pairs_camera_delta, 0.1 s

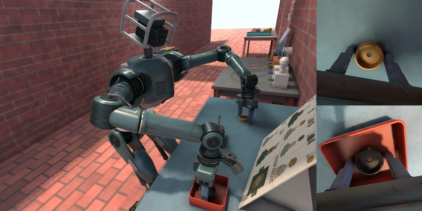R 160 275 648, 5 91 41, -44 39 -81, 66. L 467 66 1078, 5 91 40, 34 36 -87, 64. Base. Camera 544, -5 -91 -41

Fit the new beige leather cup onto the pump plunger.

R: position x=+0 y=+0 z=+0 | L: grip=-3 | base forward=+0 left=+0 turn_left=+0.0
